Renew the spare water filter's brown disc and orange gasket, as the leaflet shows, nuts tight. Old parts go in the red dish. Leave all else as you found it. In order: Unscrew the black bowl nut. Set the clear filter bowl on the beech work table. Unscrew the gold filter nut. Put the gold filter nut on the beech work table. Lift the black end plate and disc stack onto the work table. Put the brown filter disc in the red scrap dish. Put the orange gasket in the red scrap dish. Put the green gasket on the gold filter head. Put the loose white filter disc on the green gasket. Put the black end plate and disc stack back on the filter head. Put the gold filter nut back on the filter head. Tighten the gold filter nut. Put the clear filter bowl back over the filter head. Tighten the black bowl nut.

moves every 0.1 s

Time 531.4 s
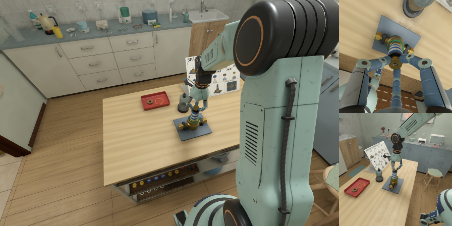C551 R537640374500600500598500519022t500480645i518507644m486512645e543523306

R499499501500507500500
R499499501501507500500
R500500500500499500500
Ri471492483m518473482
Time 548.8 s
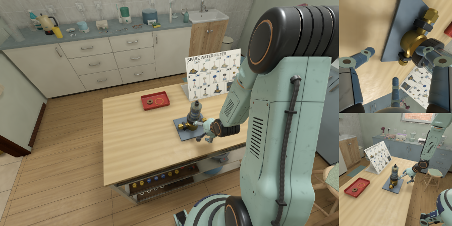C551 R552666358494585552490448585101t500441647i552526646m450529647e551526310

R481500510503501500500
R474500515503501500500
R476501521505501500500i503507501
R484502527507501501500i501509501
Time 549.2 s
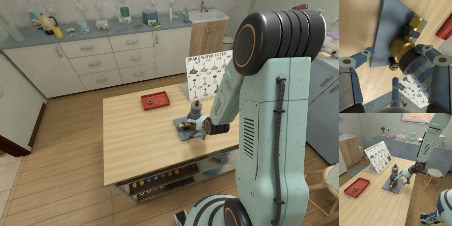C551 R543666364494582556490443582103t500441647i556524646m449529647e546528313

R489502528507501501500i498508501
R484502517505501501500i494507501
R477500502i492506500
R483499486497500500500i495501500
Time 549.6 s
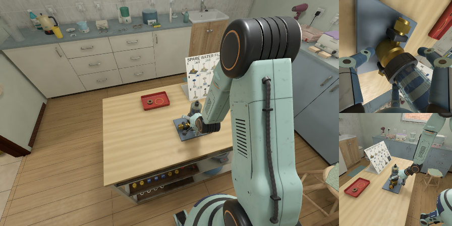C551 R535667369493579560491439579105t500441647i552533647m446530647e541531315

R493498476494500499500i498498500
R493498472494500499500i500497500
R485498474494500499500m508499500
R477499480m509499501
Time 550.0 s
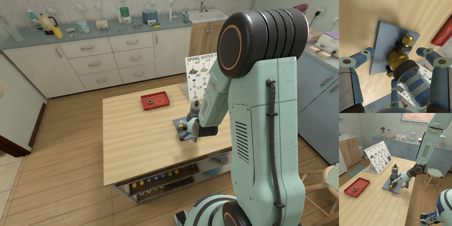C551 R531666358495584553491446584106t500441647i551530647m441528646e537527311

R476500486497499500500i500499500m511499501
R494500490497499500500m512499501
R518499491497499500500m513503501
R546500497m505502500
